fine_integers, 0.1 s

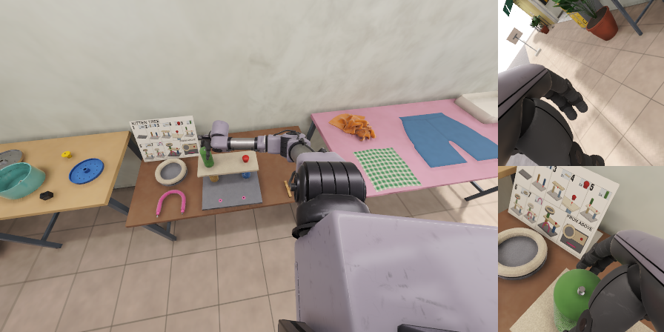R 464 -612 993, 25 33 -91, 49 -85 -18, 80, tips 15 -1 124, 25 94 126, 5 94 125, -11 40 66, -27 38 59. L 468 390 978, 15 19 -97, -99 4 -15, 54, tips 16 -12 124, 24 -81 126, 5 -81 125, -11 -40 66, -27 -37 59. Base. Head -84 56. Camera 167 -71 1701, 6 -56 -83, -99 -11 0
46386,-61183,99277,-27502,-6787,-4796,7953,1505,-65,12432,2482,9419,12584,500,9356,12546,-1133,4024,6562,-2705,3761,5912,46848,38960,97815,-20209,20730,435,5421,1553,-1216,12448,2362,-8145,12558,500,-8128,12539,-1133,-4025,6574,-2701,-3743,5945,0,0,0,-14642,9769

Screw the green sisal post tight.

46450,-61288,99603,-25397,-11636,-2518,7948,1515,-46,12432,2493,9483,12575,500,9344,12545,-1154,4032,6519,-2699,3764,5848,46873,38992,97840,-20205,20719,447,5423,1515,-1181,12407,2324,-8146,12558,500,-8115,12537,-1152,-4023,6584,-2702,-3742,5953,-5,-6,-1,-14624,9770
